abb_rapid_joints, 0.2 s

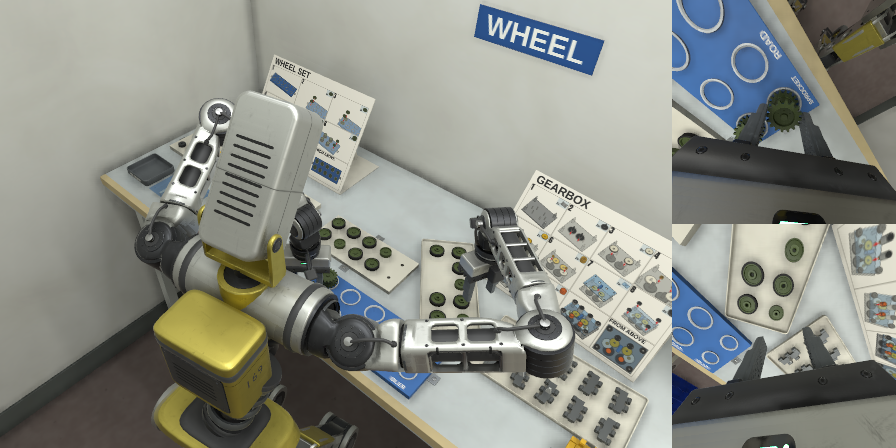R joints 126 68 -123 108 -78 87 -19, 405 -340 121, 1 0 -100, 81 -58 0, 52. L joints 119 13 -114 129 103 -60 134, 261 26 61, 0 0 -100, -47 88 0, 45. Torso joints 321. Base. Camera -424 -460 1045, 63 37 -68, 51 -86 0
T_ROB_R: MoveAbsJ [125.9,68.0,-123.1,107.8,-77.9,86.7,-18.8], vmax, fine, tool0;
T_ROB_R: g_MoveTo 51.5;
T_ROB_L: MoveAbsJ [118.6,13.4,-114.4,129.0,103.1,-60.4,134.1], vmax, fine, tool0;
T_ROB_L: g_MoveTo 45.4;
Set_torso [321.3];
Set_base [0.0,0.0,0.0];

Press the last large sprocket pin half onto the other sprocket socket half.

T_ROB_L: MoveAbsJ [117.9,13.2,-115.2,129.2,101.4,-59.5,135.0], vmax, fine, tool0;
T_ROB_L: g_MoveTo 35.5;
Set_base [0.1,0.0,0.0];
